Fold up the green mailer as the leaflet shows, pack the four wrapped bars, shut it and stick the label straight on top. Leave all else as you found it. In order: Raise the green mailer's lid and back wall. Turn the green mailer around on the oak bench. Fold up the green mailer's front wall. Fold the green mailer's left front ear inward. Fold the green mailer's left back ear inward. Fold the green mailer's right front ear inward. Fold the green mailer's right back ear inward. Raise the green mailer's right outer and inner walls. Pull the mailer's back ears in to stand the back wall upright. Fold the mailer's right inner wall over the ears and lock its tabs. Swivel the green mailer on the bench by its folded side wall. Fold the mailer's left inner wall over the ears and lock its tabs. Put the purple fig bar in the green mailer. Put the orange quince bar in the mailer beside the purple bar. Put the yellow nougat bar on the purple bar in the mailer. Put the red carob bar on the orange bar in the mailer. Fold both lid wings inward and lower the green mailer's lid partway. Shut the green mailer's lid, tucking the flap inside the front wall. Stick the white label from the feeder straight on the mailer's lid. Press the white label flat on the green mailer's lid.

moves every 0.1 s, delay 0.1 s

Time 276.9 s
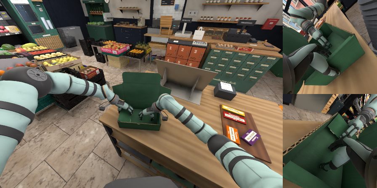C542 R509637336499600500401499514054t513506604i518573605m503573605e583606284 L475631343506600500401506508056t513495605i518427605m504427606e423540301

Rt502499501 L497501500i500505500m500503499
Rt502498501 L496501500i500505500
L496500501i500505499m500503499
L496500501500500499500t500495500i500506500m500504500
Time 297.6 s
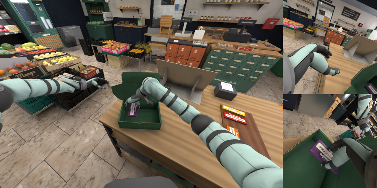C542 R488617341500600499400500505044t512511605i517568605m504568605e566592299 L440597376591542496496500400048t513491605i518430605m504431605e399545290

Rt503525495
hold
hold
R502498499
hold
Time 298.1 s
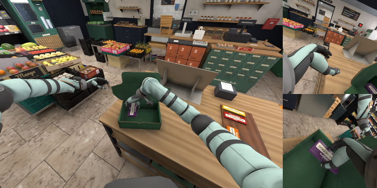C542 R488617341500600499400500505044t513511605i517568605m504568605e566592299 L440597376591542496496500400048t513491605i518430605m504431605e399545290

hold
hold
R501516499
R501534499
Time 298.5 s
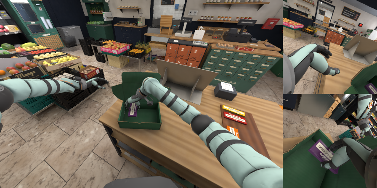C542 R488618342500600500400500505044t513511605i517568605m504568605e566592299 L440597376591542496496500400048t513491605i518430605m504431605e399545290

R501537499
R501533499
R501524498
R501514498
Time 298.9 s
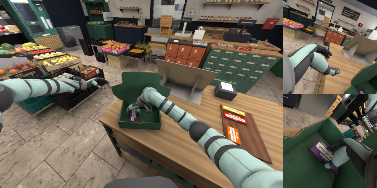C542 R488634341500600499400500504044t513511605i517568605m504568605e564599295 L440597376591542496496500400048t513491605i518430605m504431605e399545290

R501506499
hold
Rt501526494i500485498
hold
Rt500520497i500488499m500493499
Rt500507500i500496500m500497500
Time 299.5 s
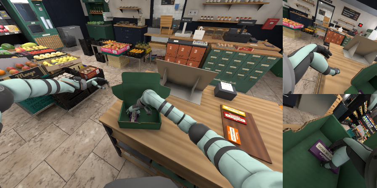C542 R488637342500600500400500505046t513510605i518568606m504568605e564600294 L440597376591542496496500400048t513491605i518430605m504431605e399545290

Rt500499500i500501500m500501500
Rt500499500i500501500
Rt500499500i500502500m500502500
Rt500498500i500502500m500503500
Rt500494500i500506500m500506500
Rt500491500i500510500m500512500
Rt500493500i500508500m500512500
Rt500497500i500503500m500511500
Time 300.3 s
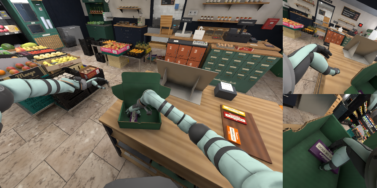C542 R488637342500600500400500505058t513503605i518575606m504574605e564600294 L440597376591542496496500400048t513491605i518430605m504431605e399545290

R501496499
R501482499
R501464499m500496500
R501450499m500494500
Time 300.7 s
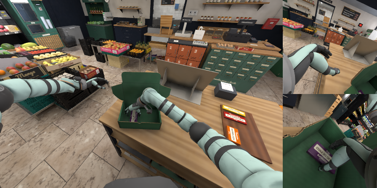C542 R488633341500600500400500505068t513500605i518578606m503584605e565599294 L440597376591542496496500400048t513491605i518430605m504431605e399545290

R505444498m500494500
R521457496500502500500
R539474494500504500500e533495496
R554487493499506501500e542503487
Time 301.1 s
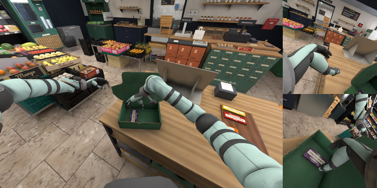C542 R494612341500600500400500507065t513500605i518578606m503578605e571590299 L440597376591542496496500400048t513491605i518430605m504431605e400545290

R562495492499507500500e549504481
R564498491499507500500e549501478
R564498491499507500500e547499474
R563498492499507499500e544497471
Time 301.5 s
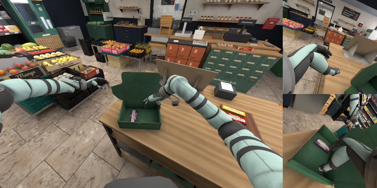C542 R520609338499600500402499517065t513500605i518578606m503578605e591591291 L440597376591542496496500400048t513491605i518430605m504431605e399545290

R563498492499507499500
R563498491499507499500
R563499490500507500500
R563500488500506500500e531493463
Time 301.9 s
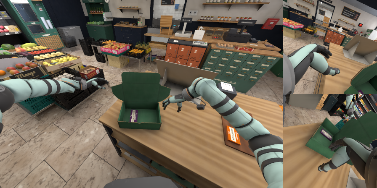C542 R547609334499600500404499528065t513500605i518578606m503578605e611589277 L440597376591542496496500400048t513491605i518430605m504431605e399545290

R562500485499505499500e527493463
R561501483499505499500e524491462
R561502482499504499500e521490462
R561502481500504499500e517490463
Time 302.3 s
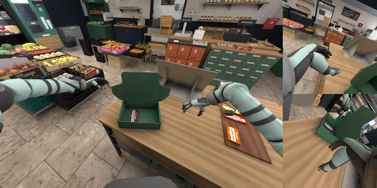C542 R574609328499600500407499536065t513500605i518578606m503578605e623586260 L440597376591542496496500400048t513491605i518430605m504431605e399545290

R561502481500504499500e514491466
R561502480499504499500e510492471
R561502480499504499500
R560502481499504499500
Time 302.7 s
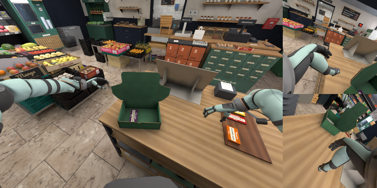C542 R601610320499600500409499541065t513500605i518578606m503578605e630582244 L440597376591542496496500400048t513491605i518430605m504431605e399545290

R560502481499504499500
R556504482500504499500
R549509484500504499500
R534523488
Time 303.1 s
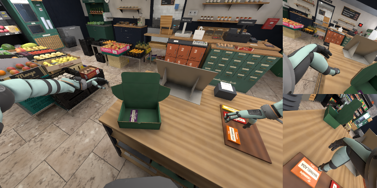C542 R626612313499600501411499546065t513500605i518578606m503578605e632579235 L440597376591542496496500400048t513491605i518430605m504431605e399545291

R518534493
R507523497
R501507498
hold
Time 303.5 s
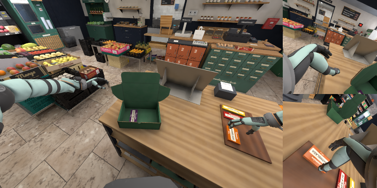C542 R633623311499600500412499547065t513500605i518578606m503578605e630583235 L440597376591542496496500400048t513491605i518430605m504431605e399545290

hold
hold
hold
hold
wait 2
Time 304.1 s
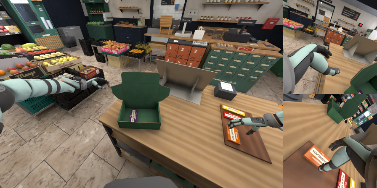C542 R633623311500600500412500548065t513500605i518578606m503578605e630583234 L440597376591542496496500400048t513491605i518430605m504431605e399545290

R498513498t500499500i500501500m500501500
R498527497e491520503
R499526498500499500500
R499519499
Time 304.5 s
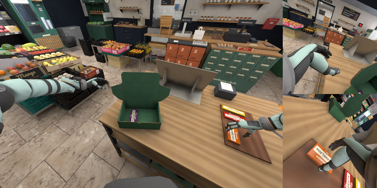C542 R633631310499600500412499547066t513500605i518579606m503579605e628588235 L440597376591542496496500400048t513491605i518430605m504431605e399545291

R499510499
hold
hold
hold
hold
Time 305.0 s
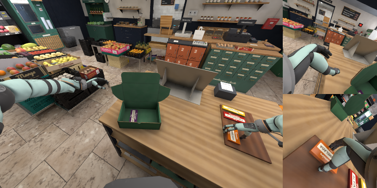C542 R633635310499600500412500547067t513499605i518579606m503579605e627591236 L440597376591542496496500400048t513491605i518430605m504431605e399545291

Rt500501500i500499500m500497500
Rt500503500i500497500m500495500
Rm500495500
Rt500503500i500496500m500495500
Rt500503500i500497500m500495500
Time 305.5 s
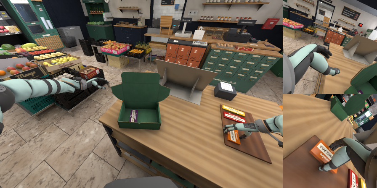C542 R633635310500600500412500547061t513502605i518576606m504575605e627591235 L440597376591542496496500400048t513491605i518430605m504431605e399545291

Ri500496500m500495500
Rt500503500i500497500m500501500
Rt500503500i500496500m500502500
Ri500496500
Rt500498500i500496500
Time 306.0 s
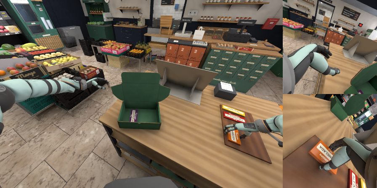C542 R633635310500600500412500547054t513505605i518571606m504573605e627591235 L440597376591542496496500400048t513491605i518430605m504431605e399545291

Rt500503500i500498500m500498500
Rt501514499i500493499m500495499
Rt501525497i500487498m500492499
Rt501525497i500485498m500492499
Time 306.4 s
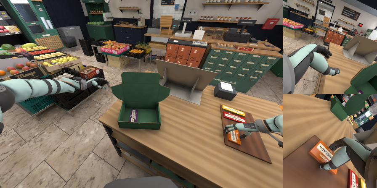C542 R633635310500600500412500547051t513507605i518570605m504571605e627591235 L440597376591542496496500400048t513491605i518430605m504431605e399545291

R499496499t501525496i499482498m500490499
R499486499t502525496
R499473499i499482497
R499459499
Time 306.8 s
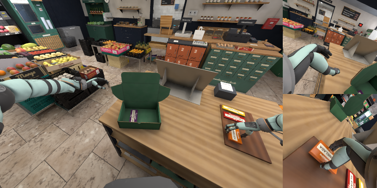C542 R633631310500600500412500547049t513508605i517569606m503570605e627590235 L440597376591542496496500400048t513491605i518430605m504431605e399545290

R497451499
R489454502
R479464505500499500500
R465478510500498500500
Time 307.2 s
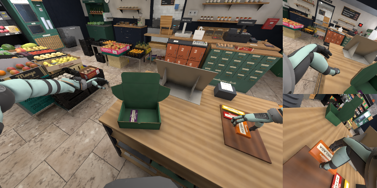C542 R631615311500600500412500547049t513507605i517569605m503569605e632579234 L440597376591542496496500400048t513491605i518430605m504431605e399545291

R452489514500497501500e498504512
R445495516500496501500
R443498516500496500500
R442498516501496501500
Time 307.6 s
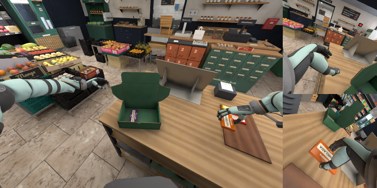C542 R609609318501600499409501542049t513507605i517569605m503569605e632578238 L440597376591542496496500400048t513491605i518430605m504431605e399545290

R442498516501496501500
R442498516501497501500e489511532
R442498516501497501500e485514535
R442498517501496501500t501526495i500484497e482513538
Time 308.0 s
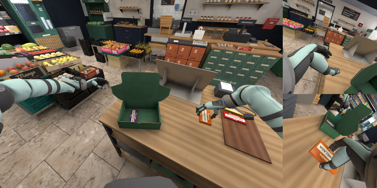C542 R584609325500600499407501538049t513507605i517569605m503569605e629581250 L440597376591542496496500400048t513491605i518430605m504431605e399545290

R442498517501496501500e478512540
R442498515501496501500e475512540
R441498513501494501500e471511540
R440498511501492501500e467510540
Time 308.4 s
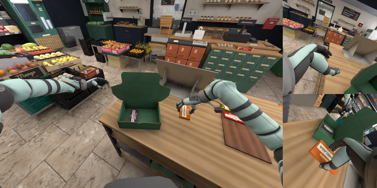C542 R559609332500600499405500531049t513507605i518569605m503569605e620585267 L440597376591542496496500400048t513491605i518430605m504431605e399545290

R440498510501491501500e464508539
R440498509501490500500e460507538
R440498508501490500500
R440498508501490501500
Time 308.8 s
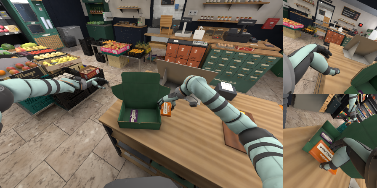C542 R533609337501600499402501518049t513507604i518569605m503569605e605588283 L440597376591542496496500400048t513491605i518430605m504431605e399545290

R443501508501490501500
R457514505501493500500
R474524502501496500500
R488518500501498501500
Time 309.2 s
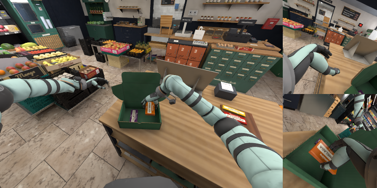C542 R512613340501600499400501506049t513507604i518569605m503569605e588590294 L440597376591542496496500400048t513491605i518430605m504431605e399545290

hold
hold
hold
hold
